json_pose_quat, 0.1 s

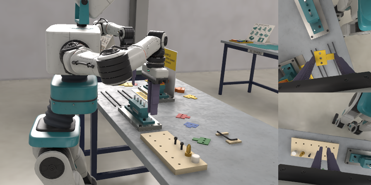R 330 -281 152, 1 0 -100, -22 97 0, 17. L 291 249 118, 0 1 -100, -100 -1 0, 74. Base. Camera 88 -1388 546, 16 95 -28, 99 -15 5
{"right": {"position": [0.330, -0.281, 0.152], "rotation": [0.002, -0.112, 0.994, -0.001], "gripper": 0.017}, "left": {"position": [0.291, 0.249, 0.118], "rotation": [0.004, -0.710, 0.704, 0.005], "gripper": 0.074}, "base": [0.000, 0.000, 0.000]}

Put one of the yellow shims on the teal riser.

{"right": {"rotation": [0.002, -0.112, 0.994, 0.000]}, "left": {"position": [0.297, 0.187, 0.129], "rotation": [0.001, -0.740, 0.672, 0.001], "gripper": 0.064}}
